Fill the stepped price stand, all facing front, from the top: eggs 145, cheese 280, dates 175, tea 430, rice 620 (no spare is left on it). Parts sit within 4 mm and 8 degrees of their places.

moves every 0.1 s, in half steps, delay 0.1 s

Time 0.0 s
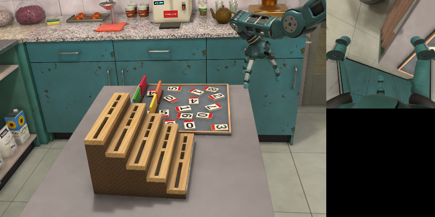C527 R581644587500600500401500517148t500416653i573542653m427542653e600575536

hold
R496506502504502506500t500506500i495497500m505497500
R488516504512504516500t500512500i490494500m510494500
R484518500520510526500t500511500i490494500m510494500
R482512488526520534500t500509500i491495500m509495500
R484506478529526540500t500506500i491495500m509495500
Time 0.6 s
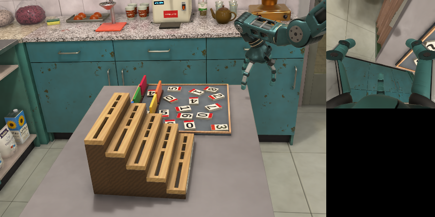C527 R578647588486598511404484522127t500428653i562536653m438536653e604582531

R484496462527536544500t500505500i491495500m509495500
R485484446525546548500t500505500i491495500m509495500
R485472430519554552500t500507500i491495500m509495500
R487458414509564556500t500508500i490494500m510494500
R485448406495570558500t500508500i490494500m510494500
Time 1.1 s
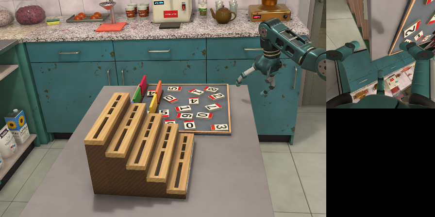C527 R573642574458579545437439548100t500438653i549528653m451528653e620602506

R481446406481570558500t500508500i490494500m510494500
R475450408469566556500t500508500i490494500m510494500
R469454408459562555500t500508500i489494500m511494500
R465456410451560557500t500509500i489494500m511494500
R467454412445556557500t500512500i495497500m505497500
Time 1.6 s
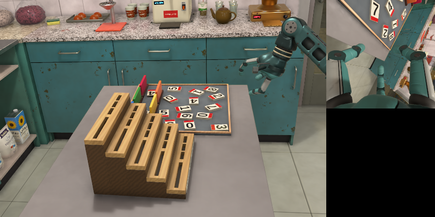C527 R567629548454569556514444582068t500451653i533519653m467519653e633607486

R471454416441550557500t500512500i495497500m505497500
R473454422437544553500t500513500
R477460436441534545500t500506498i490494497m510494497
R483472458456522533500t500502500i499500500m501500500
R490484478474512520500t500502500
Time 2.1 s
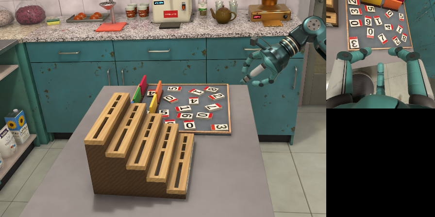C527 R560617526441571538562509578042t500467652i524514652m476514652e642607474

R494492492490504508500i504502501m496502501
hold
hold
hold
hold
B504500496
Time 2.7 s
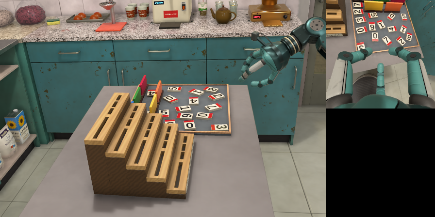C527 R559615524439571535564518575046t500469653i527516653m473516653e644607472

B515500484
B530499468
R492504504 B543498454
B548498450
B545498454
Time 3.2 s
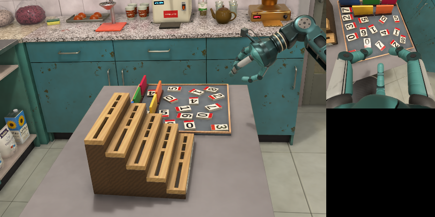C527 R551615537442570541571518568046t500469653i527516653m473516653e632607476

B534499465
B517500482
R514494494
hold
hold
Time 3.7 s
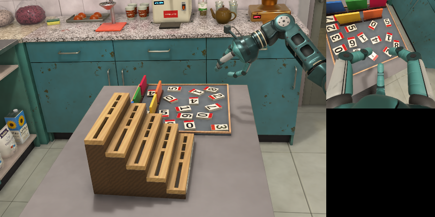C527 R544616550447571546577518561046t500469653i527516653m473516653e617607482

R496502500
hold
hold
hold
hold
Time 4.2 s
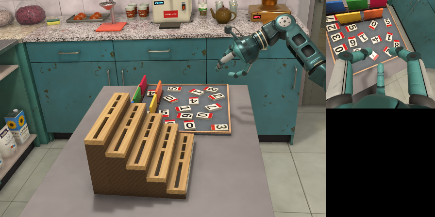C527 R544616549447571546577518562046t500469653i527516653m473516653e618607481

R504508502492506494500
R504524510482512484500
R508544520470524470500
R512562526459534455500
R516568526453542449500
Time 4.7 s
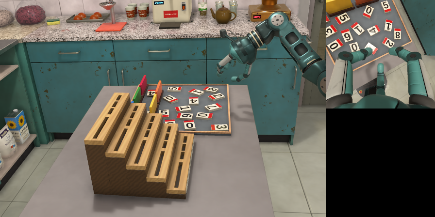C527 R547623552466586538587513548046t500469653i527516653m473516653e615607487

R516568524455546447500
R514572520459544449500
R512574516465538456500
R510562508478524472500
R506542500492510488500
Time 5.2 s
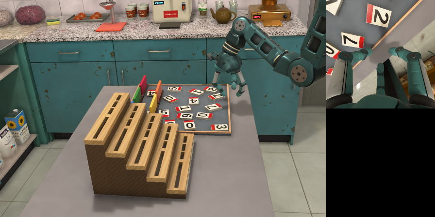C527 R552643557518598505598482512046t500469653i527516653m473516653e600605507

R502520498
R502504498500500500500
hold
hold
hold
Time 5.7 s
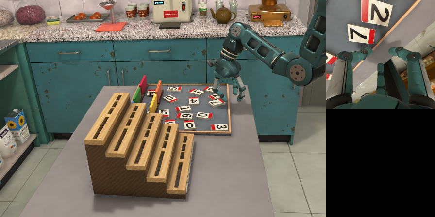C527 R553647556521598502597479509046t500469653i527516653m473516653e598605508

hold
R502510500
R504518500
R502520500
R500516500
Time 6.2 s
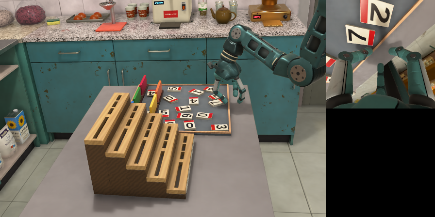C527 R553650556521598502597479510046t500469653i527516653m473516653e599605507

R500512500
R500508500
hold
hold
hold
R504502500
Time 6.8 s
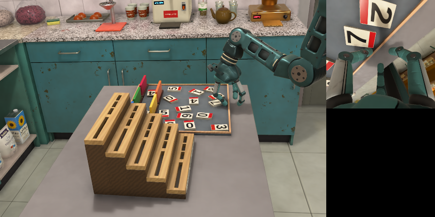C527 R553652556520598503597479510046t500469652i527516653m473516653e599605507

R506502500
R508502500
R510502498t500499501
R512502498
R514504498
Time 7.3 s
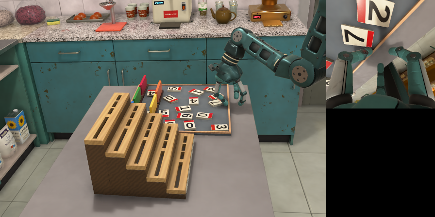C527 R554652556520598503597480509046t500468653i527516653m473516653e600605506

R514504496
R516506496t500503499
R516506496
R514506496t500506499
R512506496t500508498
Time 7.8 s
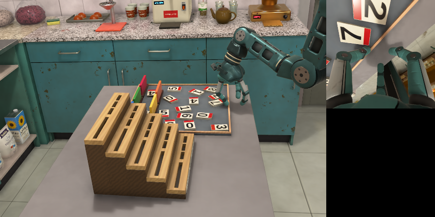C527 R556652556519598503598481509050t500463654i527516653m473516653e602605505

Rt500510498
Rt500511498
Rt500511498
Rt500511498
hold
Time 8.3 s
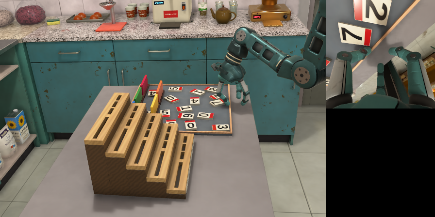C527 R556652556519598503598481509048t500466653i527516653m473516653e602606505

Rt500509497
R510504498t500509497
R518504496
R526506494
R536506494t500506499
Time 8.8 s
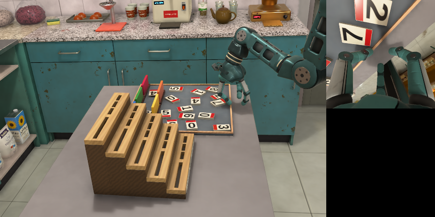C527 R557652556519598503598481509045t500470652i527516653m473516653e602606505

R540506495
R542506493
R540506493t500506499
R540508493
R540508495t500506499
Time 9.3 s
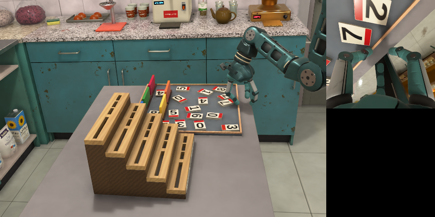C527 R565651555519598503598481509046t500469652i527516653m473516653e606607501

R542508493
R542508493t500506499
R542508493
R542508493
R540508493t500506498
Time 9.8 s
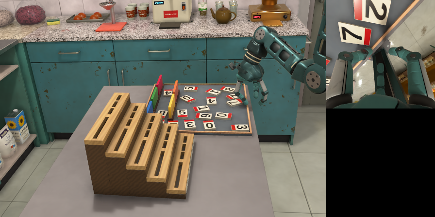C527 R573651554519598503598481509046t500469653i527516653m473516653e609607497

R536508492
R524508494
R510506498
R502504498
R498500500t500505499
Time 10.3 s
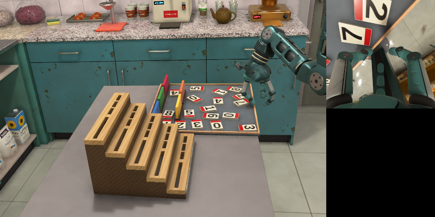C527 R579651553519598503598481509046t500469652i527516653m473516653e611607495

R498488500
R498472500
R498474500t500501500
Rt500496501
Rt500495501
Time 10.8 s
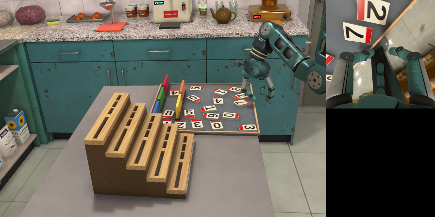C527 R578647553521598503597479509043t500474651i527516653m473516653e610607497

hold
hold
R494496500506490500500
R484492500512478498500t500501501i498499500m502499500
R468488500522456494500t500504501i495497500m505497500
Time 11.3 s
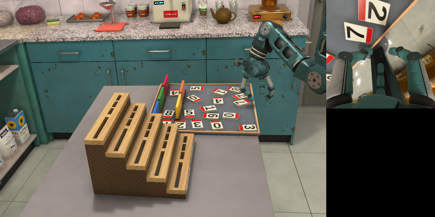C527 R577647554521598505597479512046t500469652i527516653m473516653e610607496

R452486501534436492500t500505500
R442488501540424493500t500506500i495497500m505497500
R440490499542420491500t500505498i494497498m506497498
R440494499540418487500t500501500i499499500m501499500
R440496501540416487500t500504499i495497498m505497498
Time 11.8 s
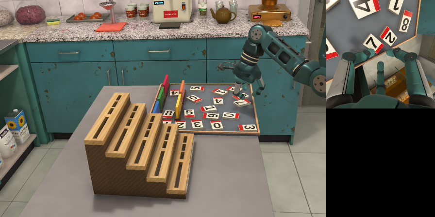C527 R564643555512588545574461555032t500476652i521512652m479512652e611608492

R440496501540418487500t500500501i501500501m499500501
R442496499538418484500
R440496501538416480500i502501501m498501501
R440496501536418478500
R442494501536418476500
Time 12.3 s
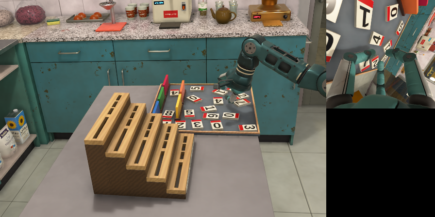C527 R547642556476566571512429569029t500477653i520511653m480511652e614608489

R442492501534416476500
R440492501534416474500
R440490503534418472500
R440488501532418468500
R440486503530418466500
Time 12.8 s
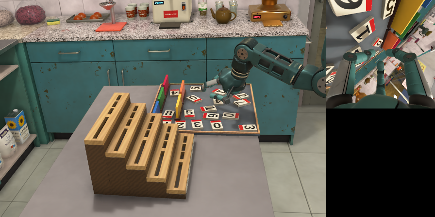C527 R529639556437554556452417527030t500477653i520512653m480512653e610607492

R440484503528420464500
R440484501528420462500
R440482499529420460500
R442480501529420458500
R442482501527420458500
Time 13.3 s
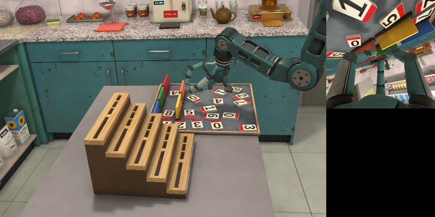C527 R512635556429568519432441457030t500477653i520512653m480512653e594605503

R440486501525422458500
R438488503525422456500
R438492505525420454500
R438494505525422456500
R440496505525422456500
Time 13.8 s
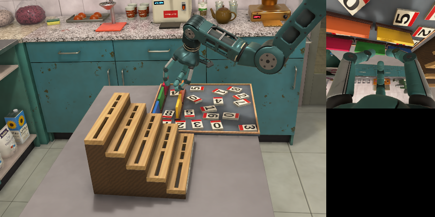C527 R496632556459591493470480407030t500477653i520512653m480512653e571593513

R444504503523424458500
R448512501523426460500
R466524500516446472500
R486534498508470488500
R500528496504488498500
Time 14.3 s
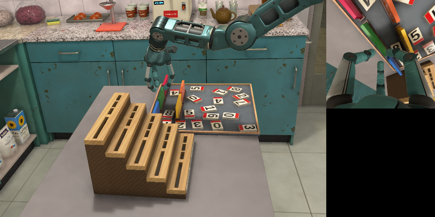C527 R483635557499600499532499405030t500477653i520512653m480512653e550575516

R502512498
hold
hold
R502508500
R502514500t500503500i497498500m503499500
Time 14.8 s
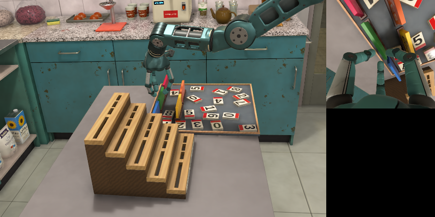C527 R483638557500600500537500407030t500477653i520512653m480512653e550575516

R502516500t500503499i497498499m503498499
R502518500t500507498i492496497m508496497
R502518498t500501500i499499500m501499500
R502514498t500503499i496498499m504498499
R500508498t500500501i501501502m499501502
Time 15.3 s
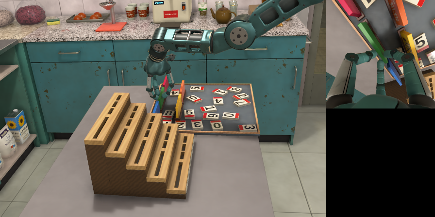C527 R484643557500600500537500407019t500482652i515509651m485509651e550575516

Rt500503501i498499501m502499501
R500500500t500503501i497499501m502499501
Rt500505500i496498500m504498500
Rt500506500i498499500m505497500
Rt500502499i498499499m501499499
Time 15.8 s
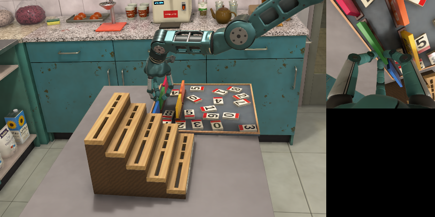C527 R484644556500600500537500407015t500485653i514508653m486508653e550575516

Rt500504497i493496496m505497496
Rt500507495i488493493m509495494
Rt500509495i486492492m511494493
Rm510494495
R502498500t500506497
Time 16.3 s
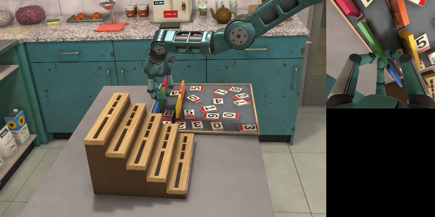C527 R484644557500600500537500407008t500489650i513508653m491505650e550575516

R504494500
R504484500
R502470500
R502450502496506502500
R502436500490514506500
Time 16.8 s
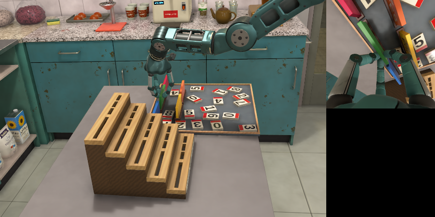C527 R484640557500600500537500407007t500491650i514508653m492505650e552577515

R508432482478532518500
R515438460464550528500
R519454436454560535500
R519466416447564539500
R521476406444568537500
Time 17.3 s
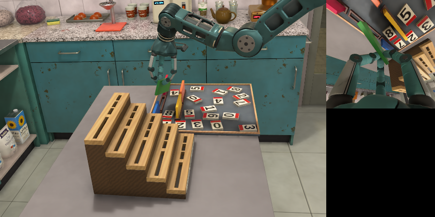C527 R486624548476595479504480402006t500491650i514508653m492505650e558583516

R521478402440570533500
R525480396438570527500
R529482392436570519500
R529486396436566509500
R527492400440564503500
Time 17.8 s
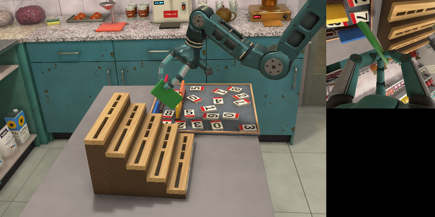C527 R491617520431564466462429441006t500491650i514508653m492505650e577598506

R517504406444564497500
R509516410448560489500
R503522414450558483500
R503520418452558479500
R505518418452558471500
